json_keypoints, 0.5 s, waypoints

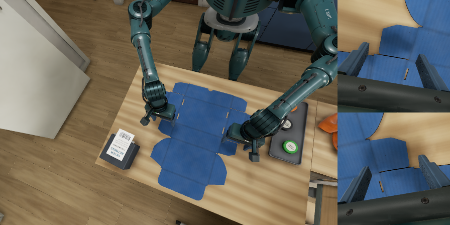R 648 -154 910, 20 8 -98, -1 -100 -8, 80. L 653 154 911, 21 -8 -97, -2 -100 8, 80. Base. Camera 795 -3 1583, -27 -20 -94, -32 94 -11
{"right": {"points": [624.2, -163.2, 1027.6, 648.7, -104.3, 914.3, 647.7, -204.0, 906.4]}, "left": {"points": [627.9, 163.5, 1027.5, 651.9, 103.8, 914.5, 653.8, 203.5, 906.5]}, "base": [0.0, 0.0, 0.000]}

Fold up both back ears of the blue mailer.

{"right": {"points": [635.4, -161.1, 989.8, 655.3, -102.2, 875.7, 655.1, -201.9, 868.0]}, "left": {"points": [639.9, 162.2, 988.2, 659.2, 102.2, 874.5, 661.5, 201.8, 866.3]}, "base": [0.0, -0.1, 0.000]}
